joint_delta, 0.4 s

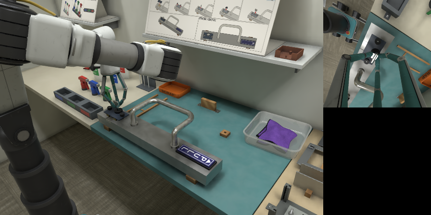R joints 65 18 -89 114 65 -97 98, 427 56 116, 0 -6 -100, 100 -5 0, 11, tips 0 -21 201, 7 4 200, -5 5 200. Torso joints 452. Base. Camera -146 -763 672, 61 59 -52, 66 -75 -8

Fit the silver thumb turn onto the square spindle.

R501498491495497507501489t500514496i493489495m507491496 B500500500
